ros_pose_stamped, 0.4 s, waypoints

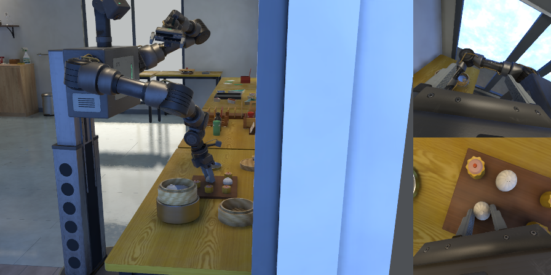R 500 -5 771, 26 22 -94, 66 -75 0, 36. L 324 -7 1335, 17 -94 -29, -97 -22 14, 110. Camera 838 -1639 1382, -20 95 -25, 98 21 0
right_pose: {position: {x: 0.5005, y: -0.0052, z: 0.7710}, orientation: {x: -0.923, y: -0.346, z: -0.160, w: 0.058}}
right_gripper: {position: 0.0359}
left_pose: {position: {x: 0.3239, y: -0.0066, z: 1.3352}, orientation: {x: 0.654, y: -0.468, z: 0.427, w: 0.414}}
left_gripper: {position: 0.1100}

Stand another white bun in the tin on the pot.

right_pose: {position: {x: 0.4985, y: -0.0212, z: 0.8198}, orientation: {x: -0.922, y: -0.348, z: -0.159, w: 0.058}}
right_gripper: {position: 0.0309}
left_pose: {position: {x: 0.3240, y: -0.0065, z: 1.3352}, orientation: {x: 0.654, y: -0.468, z: 0.427, w: 0.414}}
